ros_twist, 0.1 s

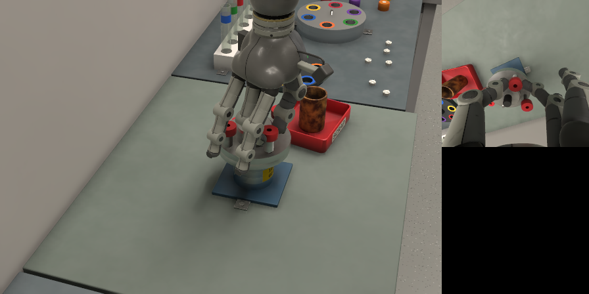R 509 -60 149, 0 0 -100, 46 89 0, 23, tips 0 -25 175, 30 95 176, 0 22 177, -30 96 176. Camera 325 706 711, 26 -75 -61, -95 -31 -2

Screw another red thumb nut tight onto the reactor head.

twist: {linear: {x: -0.005, y: -0.002, z: 0.001}, angular: {x: -0.04, y: 0.01, z: -0.11}}
gripper: {position: 0.008}
thumb: {thumb_x: 0.000, thumb_y: 0.000, thumb_z: 0.000}
index: {index_x: 0.000, index_y: 0.000, index_z: 0.000}
middle: {middle_x: 0.000, middle_y: 0.000, middle_z: 0.000}
ring: {ring_x: 0.000, ring_y: 0.000, ring_z: 0.000}
